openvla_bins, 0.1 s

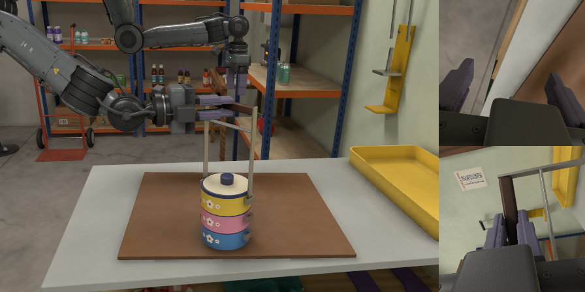R 15 -85 776, 96 -8 27, -3 93 38, 17. L 58 -203 1280, -3 93 37, 34 36 -87, 94. Base. Camera 560, 3 -93 -37

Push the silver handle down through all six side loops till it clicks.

128 135 131 128 128 128 1 128 128 128 128 128 128 255 128 128 128
